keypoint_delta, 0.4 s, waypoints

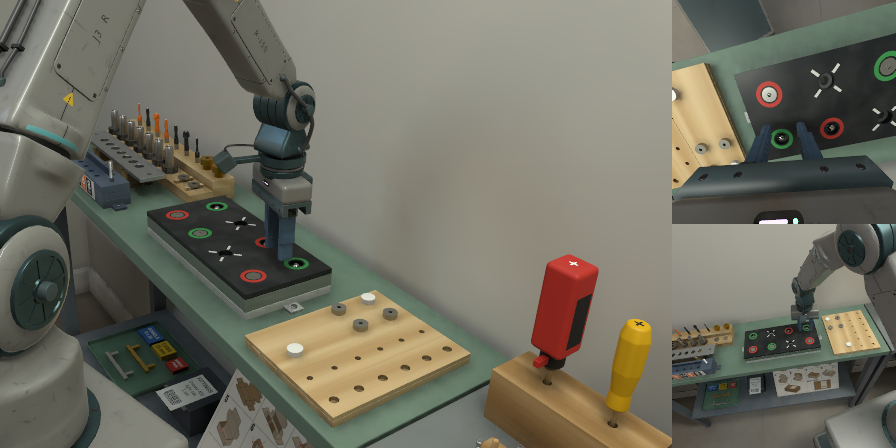R -58 475 944, -1 100 0, -49 0 87, 36. Base. Camera 552, 3 42 91, 100 -6 0

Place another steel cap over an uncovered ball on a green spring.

R594514419507499504496499496
